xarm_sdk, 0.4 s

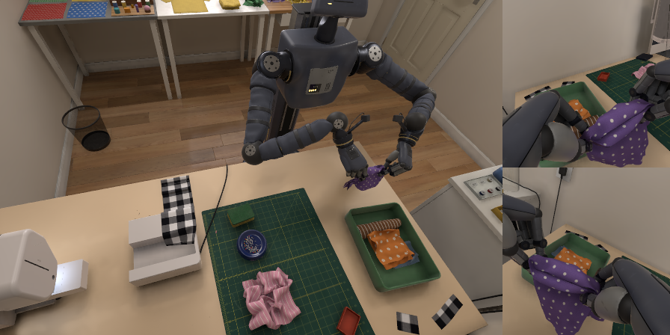R 501 10 942, 12 32 -94, 99 7 15, 0, tips 17 58 121, 15 72 125, 6 45 63, -10 43 56, -22 42 51. L 522 105 944, 4 -56 -83, -97 17 -16, 0, tips 7 -40 124, 17 -50 125, 6 -45 62, -10 -43 56, -22 -42 51. Base. Camera 874 -573 1677, -54 23 -81, 28 96 8
right.set_servo_cartesian([500.8, 9.8, 941.7, 170.9, -17.8, 97.1])
right.set_gripper_position(0)
right.move_thumb(16.9, 57.9, 120.5)
right.move_index(15.3, 72.1, 125.3)
right.move_middle(6.2, 45.2, 62.8)
right.move_ring(-10.0, 43.1, 55.8)
right.move_little(-21.8, 41.7, 51.1)
left.set_servo_cartesian([522.5, 104.7, 944.0, -169.1, -32.8, -105.6])
left.set_gripper_position(0)
left.move_thumb(6.6, -39.8, 124.4)
left.move_index(16.8, -50.0, 125.2)
left.move_middle(6.3, -45.2, 62.4)
left.move_ring(-9.7, -42.9, 55.9)
left.move_little(-21.7, -41.6, 51.2)
base.move(0.0, 0.0, 0.0)

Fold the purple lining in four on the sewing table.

right.set_servo_cartesian([494.8, 8.8, 941.0, 171.9, -17.9, 96.8])
right.move_thumb(17.3, 66.7, 116.5)
right.move_index(17.7, 56.5, 121.1)
right.move_middle(6.3, 44.9, 62.6)
right.move_ring(-10.1, 43.4, 55.5)
right.move_little(-21.4, 41.6, 51.3)
left.set_servo_cartesian([516.7, 103.9, 943.2, -169.9, -33.2, -105.2])
left.move_thumb(15.2, -53.5, 120.5)
left.move_index(18.8, -37.8, 120.2)
left.move_middle(6.3, -44.9, 62.6)
left.move_ring(-9.8, -42.5, 56.0)
left.move_little(-21.0, -40.8, 51.9)
